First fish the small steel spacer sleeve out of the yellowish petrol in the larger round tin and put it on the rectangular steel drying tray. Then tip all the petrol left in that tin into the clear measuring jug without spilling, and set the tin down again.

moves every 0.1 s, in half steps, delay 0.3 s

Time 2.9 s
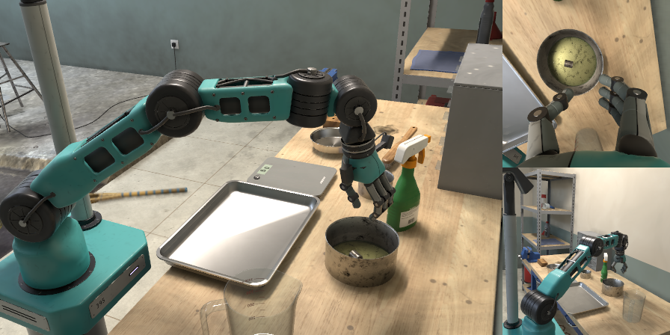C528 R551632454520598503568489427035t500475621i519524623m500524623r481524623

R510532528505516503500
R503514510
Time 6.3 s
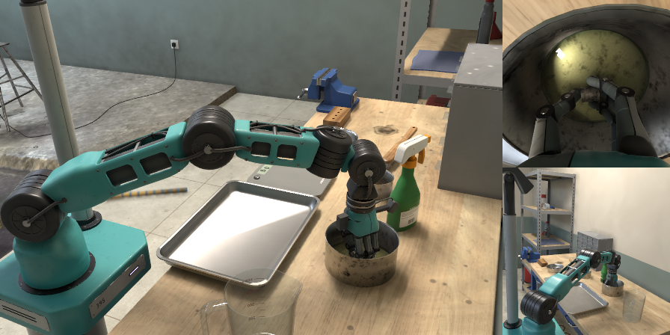C528 R550670465500600500544500410019t500487620i519508621m500521624r481508621

R490430503500500497500
R484426503500500497500
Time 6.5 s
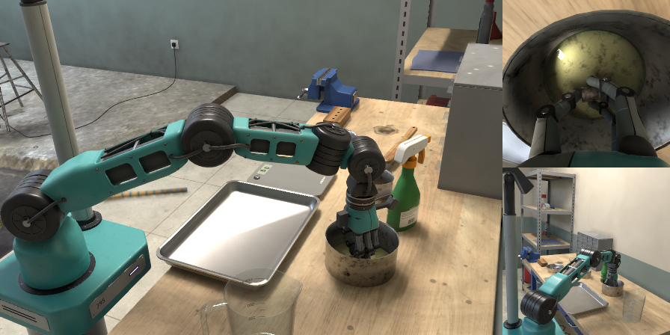C528 R550667465501600500544500410019t500488620i519508621m500521625r481508621

R483434501
R484448503
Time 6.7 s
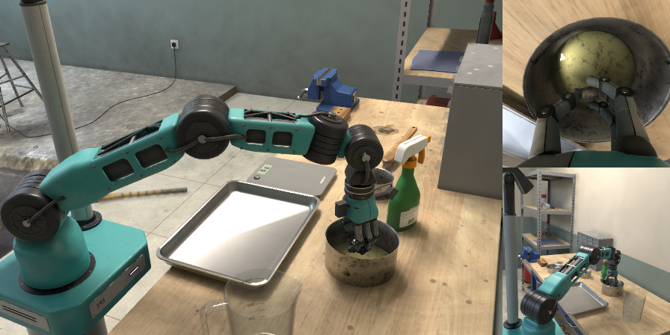C528 R550661465503600500544499410019t500488620i519507621m500521625r481507621

R491472502
R496490501t500508497
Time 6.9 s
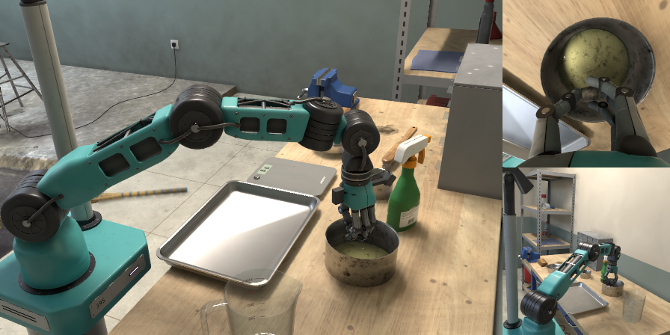C528 R548653465504600500544498410019t500488620i519507621m500521625r481507621

hold
hold
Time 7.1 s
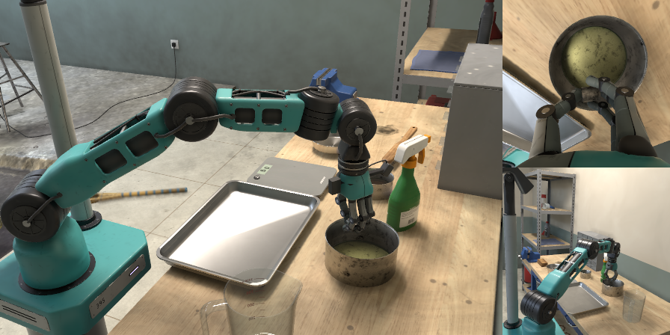C528 R546648465504600500544498410019t500488620i519507621m500521625r481507621

R487500506500492500500
R470500514501484502500
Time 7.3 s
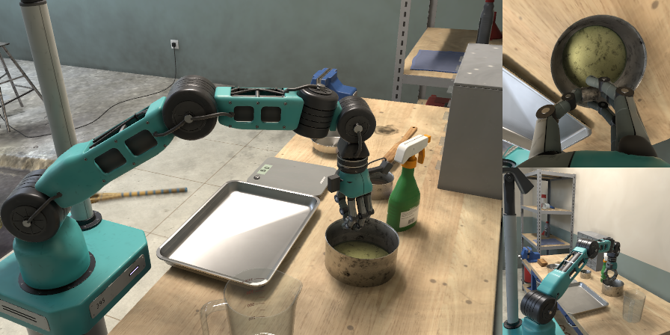C528 R546647465504600500544498410019t500488620i519507621m500521625r481507621

R454498522501476502500
R445500527498470501500
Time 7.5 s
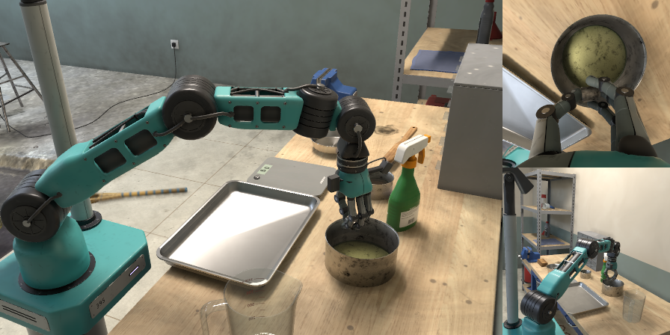C528 R546648465503600500544498410019t500488620i519507621m500521625r481507621

R437496531498466501500
R433498532500464503500
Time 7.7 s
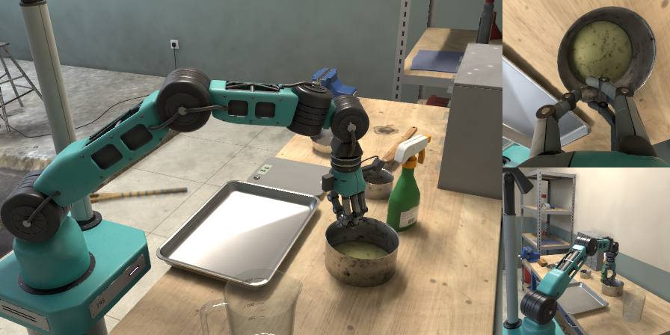C528 R542648467503600500551499414019t500488620i519507621m500521625r481507621

R432498530500464503500t500508497i500501500m500487496r500501500
R433498532500466503500
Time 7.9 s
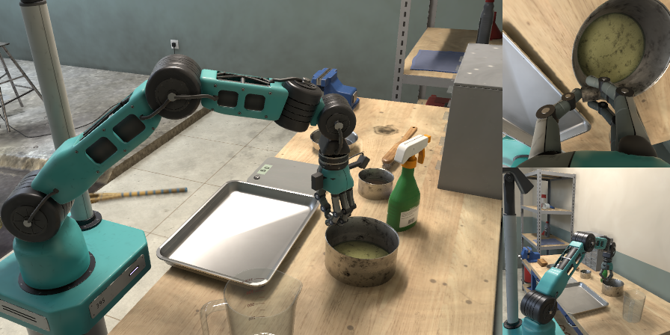C528 R536648470503600500560498420019t500488620i519507621m500521625r481507621

R434498530501466502500
R433500532500464500500m500486496
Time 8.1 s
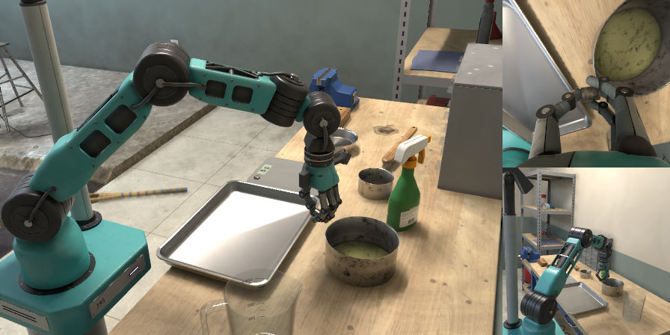C528 R529647474502600500571499429019t500488620i519507621m500521625r481507621

R431504533498464501500t500509496i500499500r500499500
R431512533500466503500
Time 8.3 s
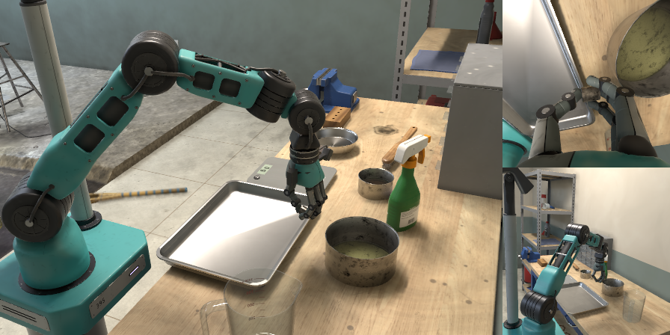C528 R521647477501600500579499439019t500488620i519508621m500521625r481508621

R433536532500470503500
R439560529500476503500
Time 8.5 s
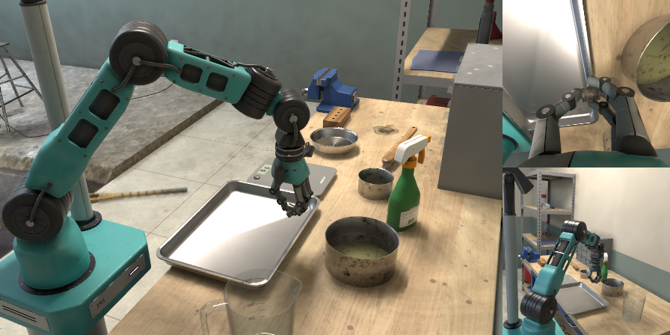C528 R514647481501600500587499450019t500488620i519508621m500521625r481508621

R455570521
R470568514500496500500
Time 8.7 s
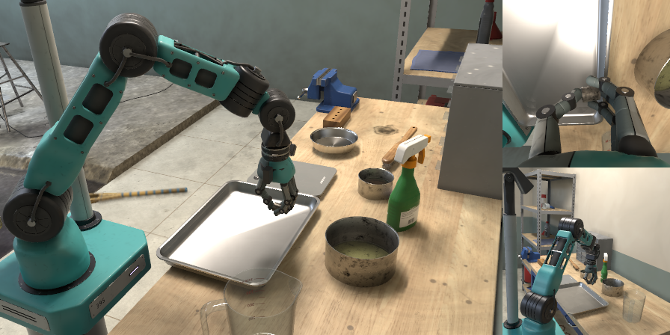C528 R507649484500600500592500461019t500488620i519507621m500521625r481507621

R480556511
R487544506t500508497i500501500r500501500
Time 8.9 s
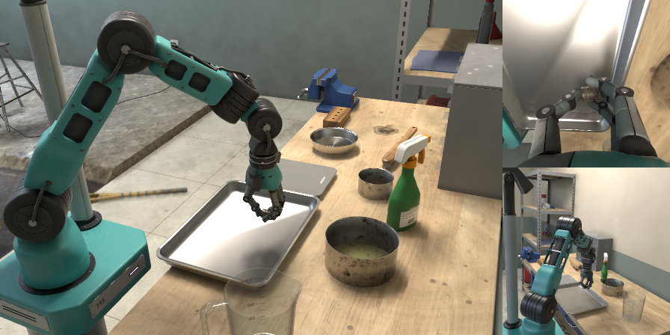C528 R501656487500600500595500468019t500488620i519507621m500521625r481507621

R491532502
R493524504
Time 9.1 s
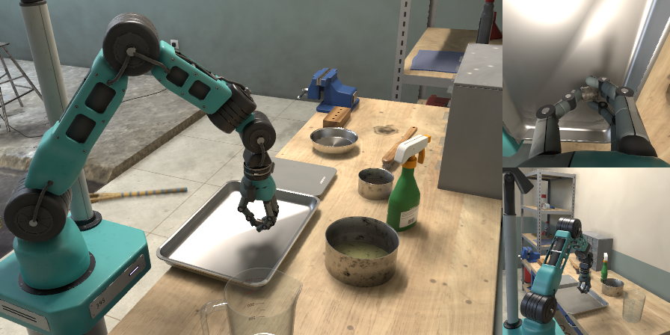C528 R498663488500600500595500469019t500488620i519507621m500521625r481507621

hold
Rt500509497
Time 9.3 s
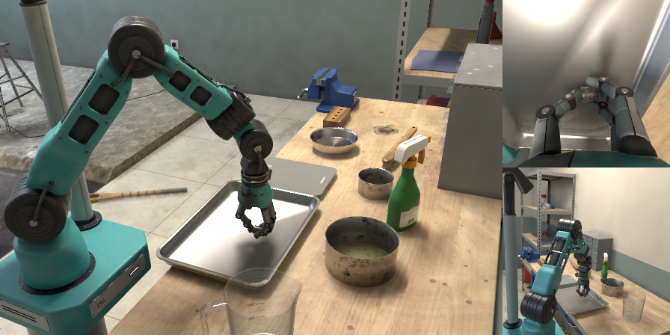C528 R497668489500600500595500469019t500488620i519507621m500521625r481507621

Ri500499500r500499500
R500500500
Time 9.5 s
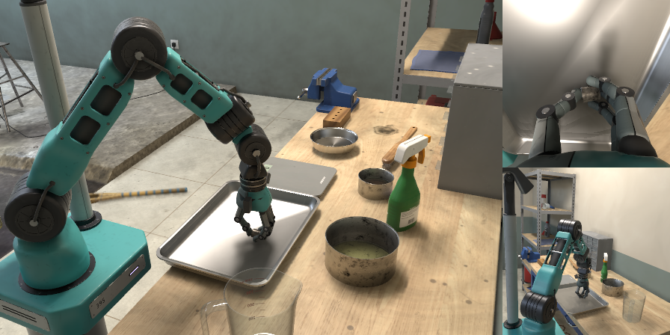C528 R496670489500600500595500469019t500488620i519508621m500521625r481508621

Rt500507497m500489497
Rt500502499i500501500m500496499r500501500
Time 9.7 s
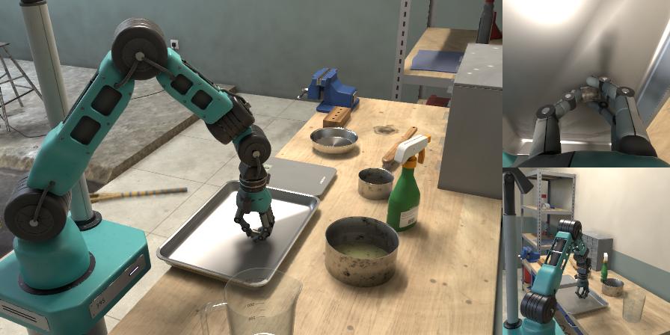C528 R496670489500600500595500469019t500488620i519508621m500521625r481508621

R500498500t500499500m500501500
Ri500502500r500502500
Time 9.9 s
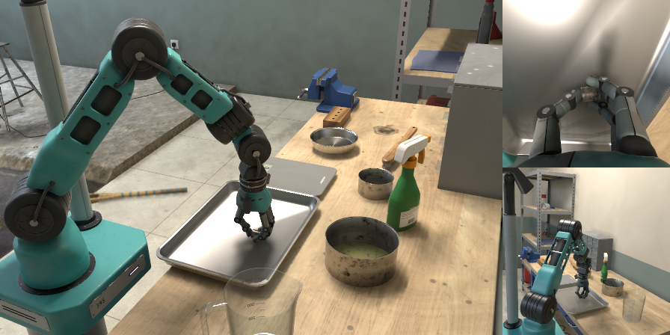C528 R496670489500600500595500469019t500488621i519507621m500521625r481507621

Rt500499500i500502500r500502500
Rt500499500i500502500m500501500r500502500
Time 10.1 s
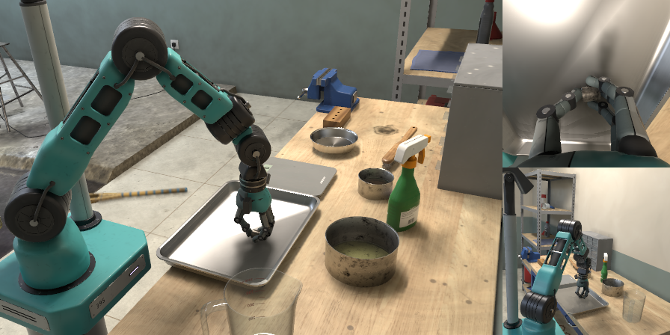C528 R496670489500600500595500469020t500487621i519507621m500522625r481507621

Rt500497499i500504500m500503499r500504500
Rt500492500i500509501m500505499r500510501
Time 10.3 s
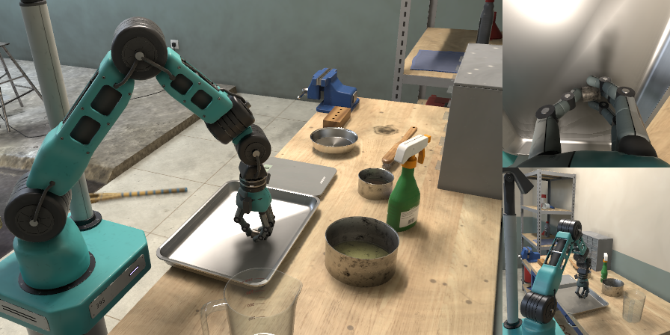C528 R496670489500600500595500469022t500487621i519508621m500523625r481508621

Rt500490501i500512502r500512502
Ri500510502m500501499r500510502
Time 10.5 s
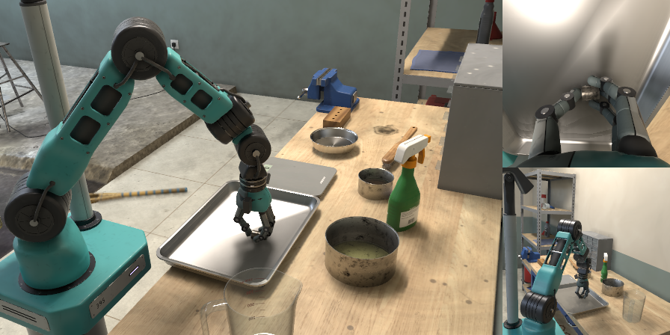C528 R496670489500600500595500469023t500486621i519510621m500524625r481509621

Ri500507501m500498499r500507501
Rm500497499
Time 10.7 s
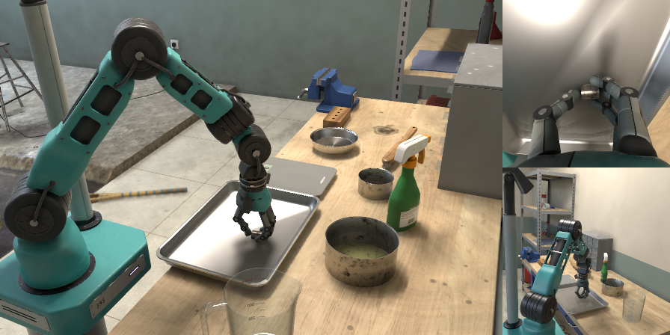C528 R496670489500600500595500469029t500482621i519514622m500526624r481515622

Rm500497500
R502490499
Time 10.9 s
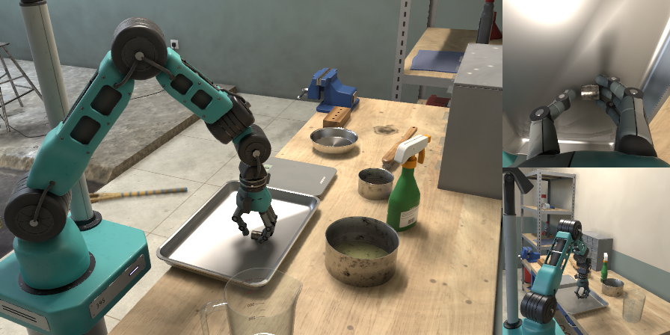C528 R496670489500600500595500469035t500477621i519521623m500527624r481521623

R502472499500498500500
R505448496497496497500m500499500
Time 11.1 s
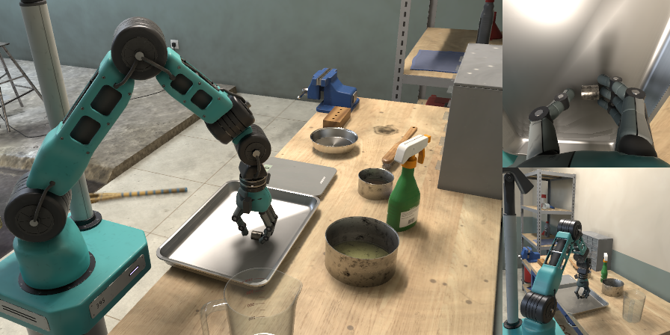C528 R496670489500600500595500469034t500476622i519523623m500525623r481523623

R512428493493492495500
R526420481486486493500
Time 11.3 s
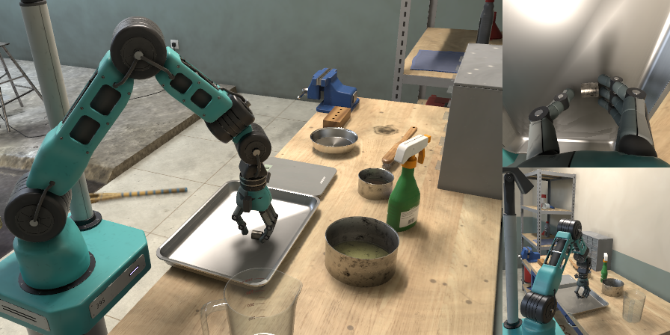C528 R496668489500600500595500469033t500476622i519523623m500524623r481523623

R541420469481480490500
R557438456479478487500
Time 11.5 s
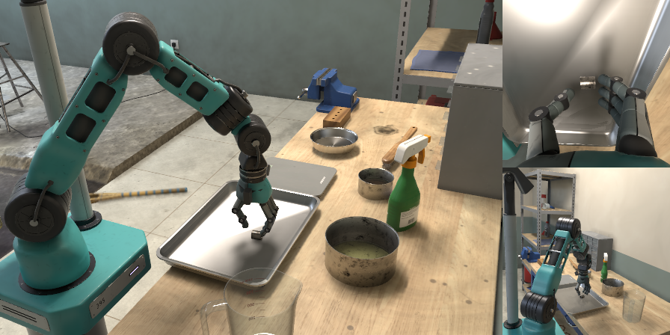C528 R497662488501600499596498471033t500476622i519523623m500524623r481523623

R569464446475476485500
R578488441475474485500
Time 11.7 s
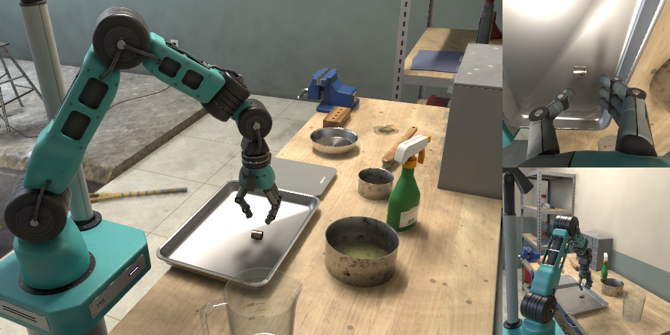C528 R500653486505600493597494477033t500476622i519523623m500524623r481523623

R581500438475472485500
R582506436475474485500
